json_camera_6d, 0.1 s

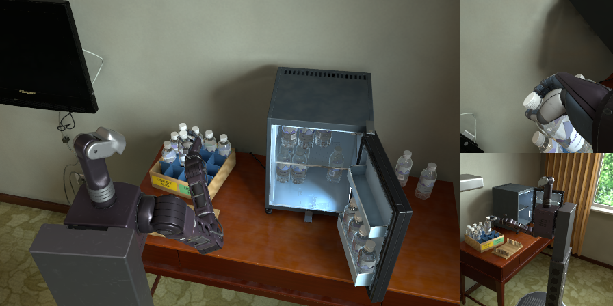R -184 -69 1831, -70 -47 54, 71 -51 48, 23, tips 12 22 104, 20 58 105, 5 56 104, -8 34 48, -18 34 43. Base. Camera 1425, -3 -75 -66
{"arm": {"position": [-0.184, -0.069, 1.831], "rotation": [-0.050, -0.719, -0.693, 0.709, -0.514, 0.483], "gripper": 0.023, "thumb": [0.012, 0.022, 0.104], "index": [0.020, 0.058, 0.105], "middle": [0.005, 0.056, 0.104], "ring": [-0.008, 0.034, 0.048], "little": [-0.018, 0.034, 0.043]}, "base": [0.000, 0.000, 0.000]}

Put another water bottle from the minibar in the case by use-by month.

{"arm": {"position": [-0.199, -0.079, 1.856], "rotation": [-0.050, -0.722, -0.691, 0.709, -0.512, 0.484], "gripper": 0.008, "thumb": [0.016, 0.041, 0.098], "index": [0.019, 0.047, 0.102], "middle": [0.005, 0.049, 0.102], "ring": [-0.008, 0.034, 0.048], "little": [-0.018, 0.034, 0.043]}, "base": [0.000, 0.000, 0.000]}
